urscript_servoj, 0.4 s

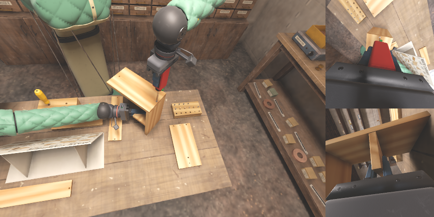R joints 52 38 -107 107 -81 -39 44, 613 55 118, 59 81 0, 0 1 -100, 16. L joints 101 39 -103 117 95 -82 -87, 663 86 426, -1 1 -100, 28 -96 -1, 42. Torso joints 890. Base. Camera 950 -182 868, -35 39 -85, 58 80 13
servoj([0.9126, 0.6669, -1.8752, 1.8720, -1.4165, -0.6843, 0.7596]) # right
rq_move(219) # right
servoj([1.7558, 0.6808, -1.7933, 2.0400, 1.6570, -1.4249, -1.5258]) # left
rq_move(158) # left
set_torso([0.890])
set_base([0.000, 0.000, 0.0000])

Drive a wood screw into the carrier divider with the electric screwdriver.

servoj([0.9127, 0.6694, -1.8752, 1.8716, -1.4197, -0.6827, 0.7761]) # right
rq_move(255) # right
servoj([1.7370, 0.6844, -1.8023, 2.0417, 1.6350, -1.4027, -1.5409]) # left
rq_move(181) # left
set_torso([0.889])
set_base([0.000, 0.000, 0.0002])
